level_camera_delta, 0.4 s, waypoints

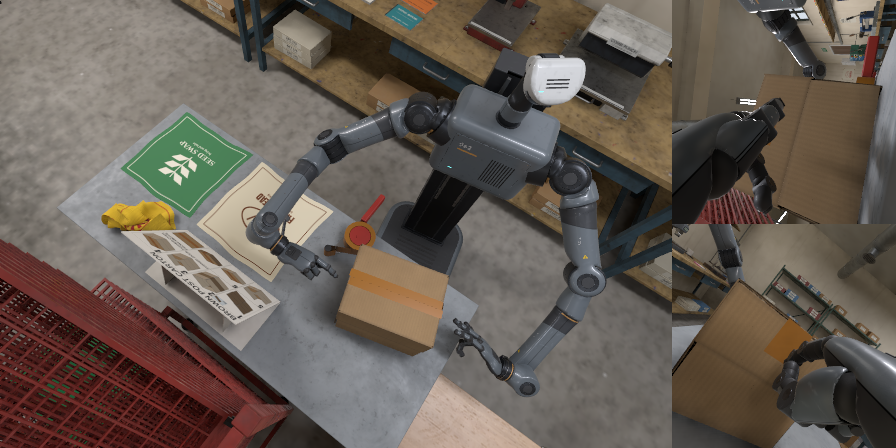R 19 1166 371, 45 85 -28, 71 -53 -46, 0, tips 35 77 94, 30 111 120, 6 40 64, -13 38 59. L 438 1224 156, -94 34 3, 23 69 -69, 0, tips 58 -103 73, 32 -136 104, 6 -35 94, -21 -137 104. Base. Camera 1299, 6 91 42, 100 -7 0

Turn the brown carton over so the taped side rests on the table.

R500518500500502500500t500500500i500500500m500500502r500500501 L500519500t500500500i500498498m500500500r500500500 B500500500
